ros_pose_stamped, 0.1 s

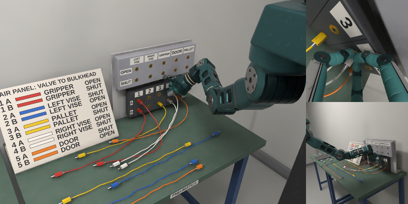R 720 -178 111, 78 -3 -62, 28 -87 40, 2, tips 0 -14 151, 0 0 145, -12 7 151. Base. Camera -265 531 739, 74 -46 -50, -50 -86 5
pose: {position: {x: 0.7200, y: -0.1783, z: 0.1106}, orientation: {x: 0.873, y: 0.219, z: 0.419, w: 0.122}}
gripper: {position: 0.0017}
thumb: {thumb_x: 0.0000, thumb_y: -0.0137, thumb_z: 0.1506}
index: {index_x: 0.0002, index_y: 0.0001, index_z: 0.1451}
middle: {middle_x: -0.0117, middle_y: 0.0068, middle_z: 0.1510}
base: {forward: 0.0000, left: 0.0000, turn_left: 0.000}

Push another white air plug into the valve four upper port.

pose: {position: {x: 0.7086, y: -0.1787, z: 0.1091}, orientation: {x: 0.860, y: 0.240, z: 0.437, w: 0.114}}
gripper: {position: 0.0284}
thumb: {thumb_x: 0.0000, thumb_y: -0.0220, thumb_z: 0.1532}
index: {index_x: 0.0226, index_y: 0.0134, index_z: 0.1539}
middle: {middle_x: -0.0177, middle_y: 0.0104, middle_z: 0.1528}
